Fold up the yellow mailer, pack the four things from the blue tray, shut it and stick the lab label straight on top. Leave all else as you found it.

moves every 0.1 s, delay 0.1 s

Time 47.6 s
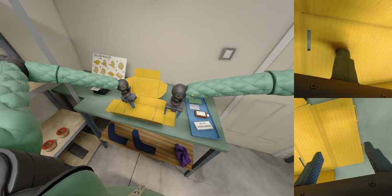C541 R541637358494600502595507470076e650535307 L472646386529595491590469470000e349543345 E517541

R500498499500500500500
hold
R501499499
hold
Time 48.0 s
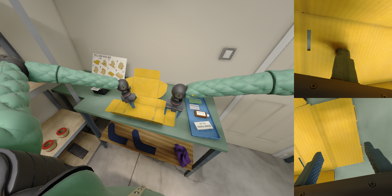C541 R541637358494600502595506470076e651535307 L472646386530595491590469470000e349543345 E517541

hold
hold
R500499498
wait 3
R502515505500498500500 L500510498
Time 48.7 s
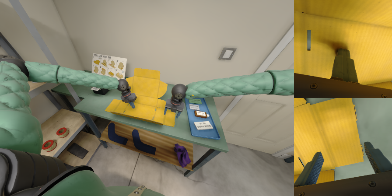C541 R541637357494600502595506470076e651535307 L472646386530595491590469470000e349543345 E517541

R504529510500497500500 L500512499
R504526507500498500500
R501515503
R494506502 L500512499
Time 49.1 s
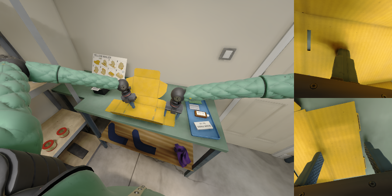C541 R542646361494600501596506473076e650541309 L472647386530595490590469470000e349543346 E517541

R490502502
R491501502
R494499501
R494494501
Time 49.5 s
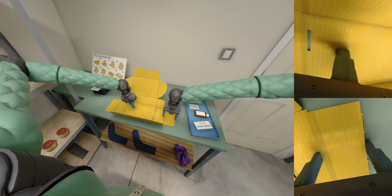C541 R540647362496600501596504473080e647541312 L472647386529595490590469471000e349543347 E517541

R494489501e500496500
R493485501501500503505
R492484501
R490484502
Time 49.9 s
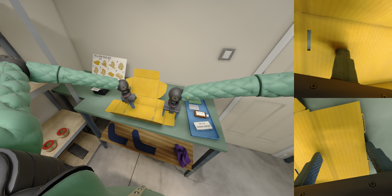C541 R540645362496600501596504472081e646540312 L471648386529595490591469471000e349543347 E517541

R487484502
R484485503
R482487504
R480490504
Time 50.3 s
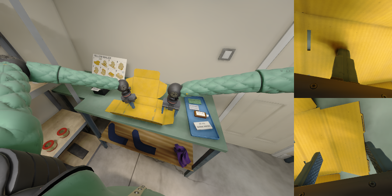C541 R537637363497600501596503472080e645536313 L471648387529595490591469471000e349543347 E517541

R479493505
R479497505
R479500505
R479504505e489508509
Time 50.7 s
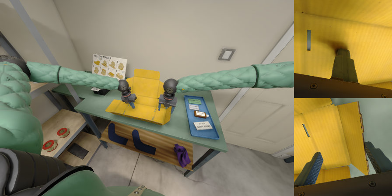C541 R531632365498600501596502472079e640533317 L472648387529595491590469470000e350544347 E517541

R478507505
R478510505
R484512503501499504510
R509505496
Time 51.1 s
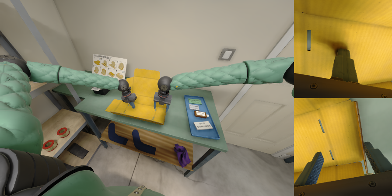C541 R523630367497600501596503472075e633532322 L472647387530595490590469470000e350544347 E517541

R535496489
R548493486501500504490e544499466
R546489486e540495466
R525491491
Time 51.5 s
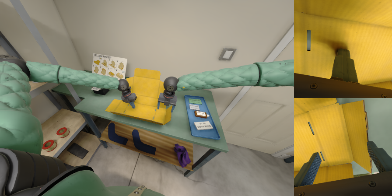C541 R534629364495600501596505472086e644531313 L472647386530595490590469471000e350543346 E517541

R508496496
hold
hold
hold
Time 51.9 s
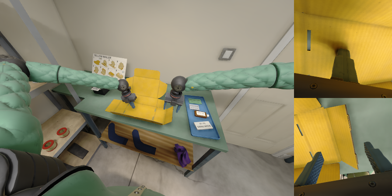C541 R540627362494600502596506473076e649530308 L472647386530595490590469471000e349543346 E517541

hold
hold
R495502475502500507460 L500511499
R489505450504499513460 L499510500
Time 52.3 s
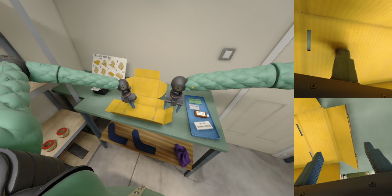C541 R540627362494600501596506473076e649530308 L472647386530595490590469471000e349543346 E517541

R489511443505499515460e530525472
R486517446504500515460e525528476
R481527454503500513460
R474533467503500511500
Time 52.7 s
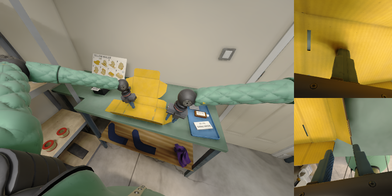C541 R534632340474596508593527474036e661540297 L472647386530595490590469471000e349543346 E517541

R462527491501500507500
R456515512e469520536
R481498528e481499521
R508486538e500487502
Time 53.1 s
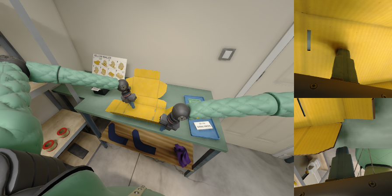C541 R519643335464593510589537475000e655553304 L471647387530595490590469471000e349543346 E517541

R510484547e497487503 L500509500e507500507
R493490549e480496518 Le506504506
R474499541e469503529
R464504529501500500500e465506531
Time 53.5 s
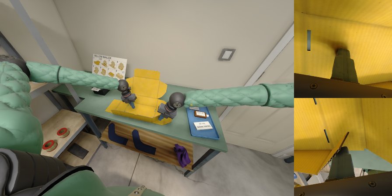C541 R519638354464593510589537475000e651549309 L471647387530595490590469470000e349543347 E517541

R462506512
R464507500
R470509489
R477508484
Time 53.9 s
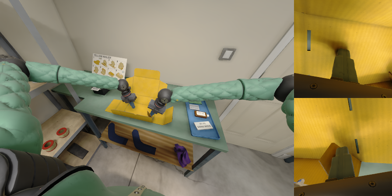C541 R504641361464593510590537475000e638551320 L472647386530595490590468471000e350543346 E517541

R487505488
R499501498
R516495519500500502500e508498494
R531490536501500503500
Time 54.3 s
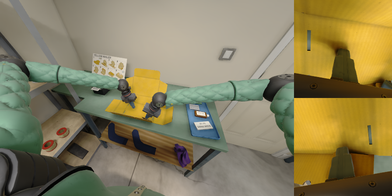C541 R497643357464593510590537476000e634554323 L472647386530595490590468471000e350543346 E517541

R543489534502500506500
R550490521502500508500
R554491508503500510500
R555492499503500511500e549515450
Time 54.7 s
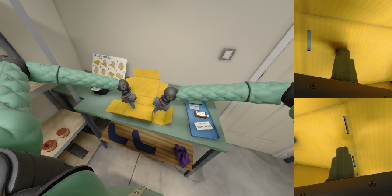C541 R515640371457589512586545476000e648554311 L472647386530595490590469471000e350543346 E517541

R555495500503500512500e544517449
R553496508503500512500e536520453
R541500528503500510500
R526506547502500509500
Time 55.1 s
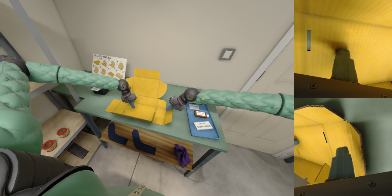C541 R538637373442580516577561479000e667560289 L472647386530595490590469470000e349543346 E517541

R514509556502500508500
R504510552502500506500e481528519
R478511535e474517529
R457510514e471508533
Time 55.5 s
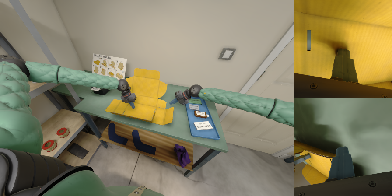C541 R547640394433572518569570481000e664572291 L471647386530595490590469471000e349543346 E517541

R466495486500501497500
R486479465500501494500
R484474459501503489500
R470481464503506485500
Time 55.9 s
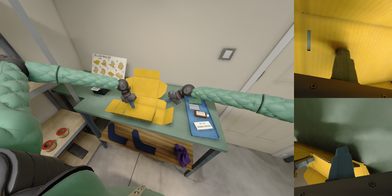C541 R534639391435574519571567481000e660567297 L472647386530595490590469471000e349543345 E517541

R456493476504505484500
R451505487503504486500
R455511501501503488500
R466513513501502490500e455499537
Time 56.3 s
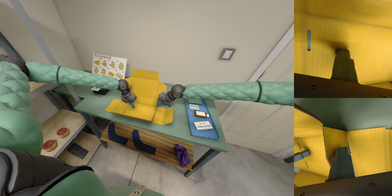C541 R517636381455585527583551478000e649550311 L472647386530595490590469470000e349543346 E517541

R476515521500501493500e461502530
R486514522500500495500e469504522
R494508514500500497500
R499501501499500499500
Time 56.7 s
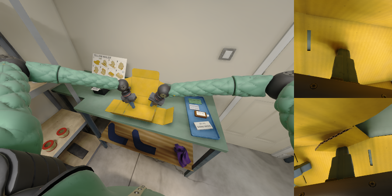C541 R506642389465590528588541476000e633550323 L472647386530595490590468471000e350543346 E517541

R499497482497499499500
R498494465494498498500
R497493458492497498500
R497493460492497498500e501495499
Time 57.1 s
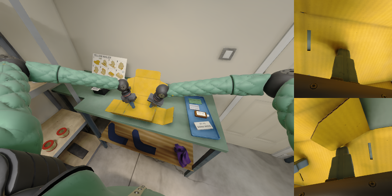C541 R505642382467592523589538475000e632548323 L472647386530595490590469471000e349543346 E517541

R499495476495498499500e500496500
R500498491
hold
hold
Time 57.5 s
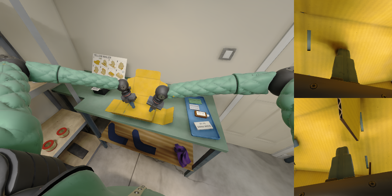C541 R505640372468594515591534475000e633546323 L472647386530595490590468471000e350543346 E517541

hold
hold
hold
L485489499500498500500
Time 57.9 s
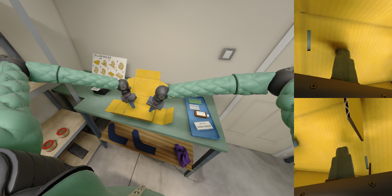C541 R504640372468594514591534475000e633546323 L472647386530595490590469471000e349543346 E517541

R497500500499500498500 L470472499500496499500
R480504508494499488500e464523522 L456474499500497498500
R466508515490499480500e440542534 L446485498500499498500
R473512511492499485500e451538525 L441494499500500498500
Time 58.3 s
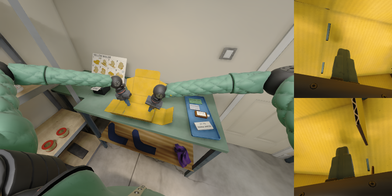C541 R501641373475596511593527474000e627549326 L460639385532594491591467474000e338543333 E517541

R492513503e479522509 L444497498499500498500
R503513499500500499500 L449496491499500498500
R504512498 L453497481
R502509498 L465500464
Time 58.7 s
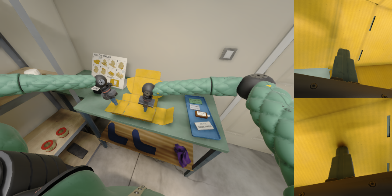C541 R495646376488599503596512474000e617558331 L436638384535593490589463475000e324548311 E517541

L478505451
L490507447
L502507450
L525509466
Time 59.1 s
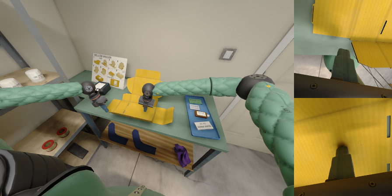C541 R495647377488599504596512474000e617559333 L425640366536593490589463475000e315555290 E517541

L543509486
L531497516
L513485538
L517482544500500499500
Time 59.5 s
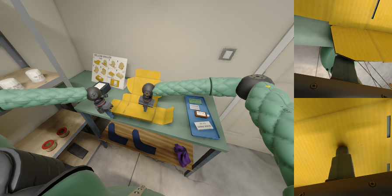C541 R495647377488599504596513474000e616559333 L437642361535593490590464474000e317553299 E517541

L533488537e527488552
L545495524e531487555
L547502507e529491547
L540506491e523497534
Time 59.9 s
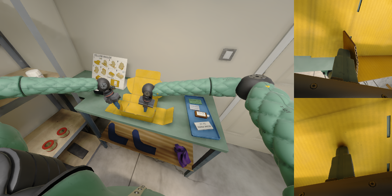C541 R495647377488599504596512474000e616559333 L449638376536593489589463475000e328549318 E517541

L531507482e516499523
L521508475
L514509473
L507506482
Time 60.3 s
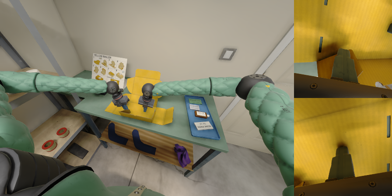C541 R495647377488599504596512474000e616559332 L463641370536593490589463475000e334548328 E517541

L502500498
L498494524500500499500
L494490547499500497500
L482489551498500494500e500498500
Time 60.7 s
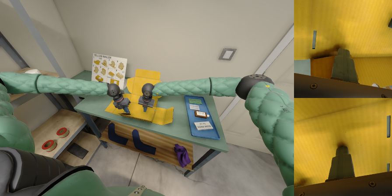C541 R495647377488599504596512474000e616559333 L464642370536593490589462474000e335549330 E517541

L469490544498500492500
L457491534498500490500
L452492528497500489500
L452493531497499488500
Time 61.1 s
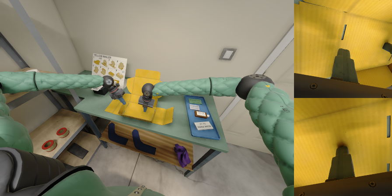C541 R495647377488599504596512474000e616559332 L452638390547587486584451476000e331549324 E517541

L462495536497500488500
L483500546497500490500e515502524
L506505554498500492500e530502543
L519507555499500494500e537507549
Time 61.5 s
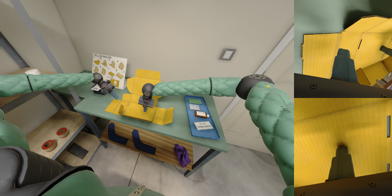C541 R495647377488599504596512474000e617559333 L436637407562577482574436479000e330552322 E517541

L525509546498500495500e538510546
L538510519499500496500e531509535
L545510490501499499500e520506522
L521498472502499503500e499497499
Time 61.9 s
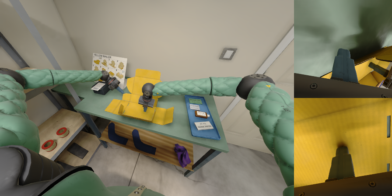C541 R495647376488599503596512474000e616559332 L447641425568571480568429481000e343554338 E517541

L493483465503499506500e482490481
L492474458506497510500
L510476454510495512500
L527486456511495512500
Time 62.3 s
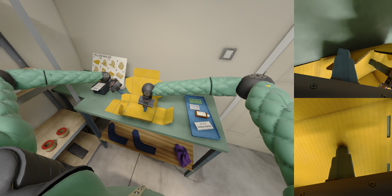C541 R495646377488599504596512474000e616558332 L450637411562577486574436479000e337549331 E517541

L537500464509496510500
L540510478507497508500e519492524
L538514492506498507500
L532516503504499506500
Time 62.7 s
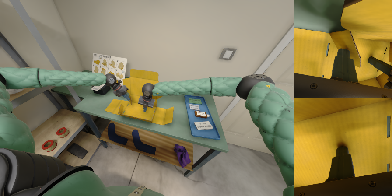C541 R495647377488599504596513474000e616559333 L464636397550587502585452476000e337545332 E517541

L523516509502500505500
L513510507
L502502497500500501500
L488495474497502504500e495499494
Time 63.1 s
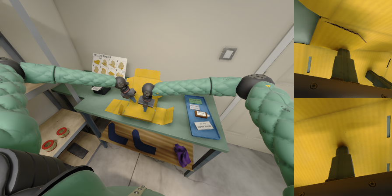C541 R495647377488599503596512474000e616559332 L474642399543590505588460475000e347544342 E517541

L478490455494505508500e487495486
L479483459497514509500e488493487
L484476473502524510500e495491494
L490472487505531510500e504488503
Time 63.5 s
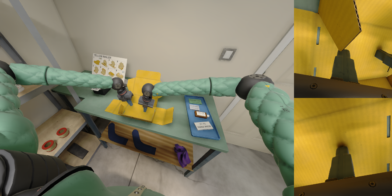C541 R495647377488599504596512474000e616559333 L467639385535594498588466467000e341542337 E517541

L494470497507534509500e508486507
L496471502508535508500e509487508
L495473503508536508500e509489508
L494478504507536506500e507490506
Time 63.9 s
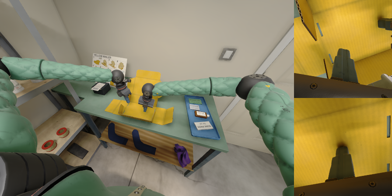C541 R495647377488599504596512474000e616559333 L463627383520598495565483426000e342536337 E517541

L494485505506535505500e507492506
L494490506505535504500e506496506
L495493506504535503500e506497506
L495494506504535503500e506499506
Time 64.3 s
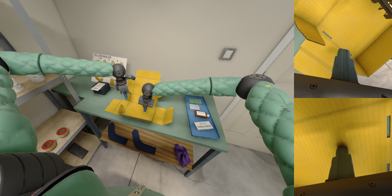C541 R495647377488599504596512474000e616559333 L460620385510599497518495402000e344533338 E517541

L495494506504533503500e505499505
L497496504503521502500e504498504
hold
hold
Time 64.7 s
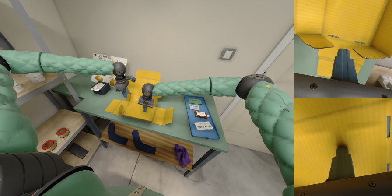C541 R495647377488599504596512474000e616559332 L458619388505600498473500404000e344532338 E517541

hold
L501499499500500500540
L501499499500500500540
L501498499500500500540
L500498498500500500540
